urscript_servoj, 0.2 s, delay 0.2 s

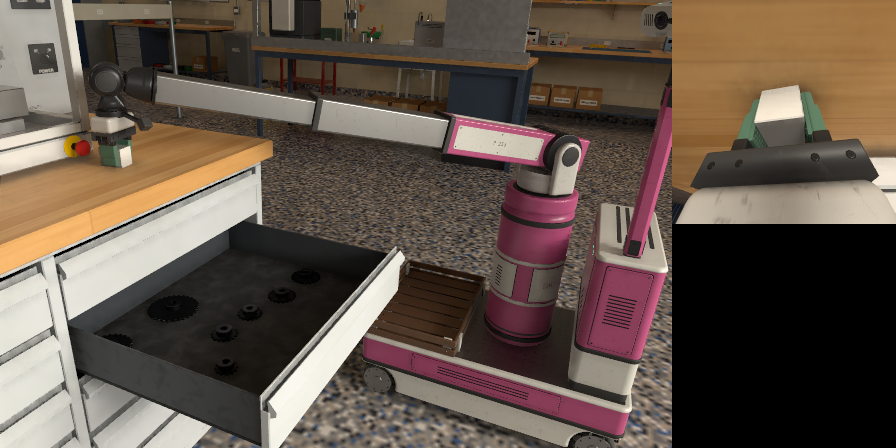R joints -43 100 362 362 0 -100 33, 848 852 368, 0 0 -100, -18 98 0, 40. Camera -147 1750 728, 39 -84 -39, -90 -43 3
servoj([-0.7528, 1.7519, 0.362, 0.362, -0.0018, -1.7478, 0.5749])
rq_move(147)

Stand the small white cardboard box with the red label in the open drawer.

servoj([-0.7540, 1.7713, 0.363, 0.363, -0.0025, -1.7677, 0.5672])
rq_move(164)
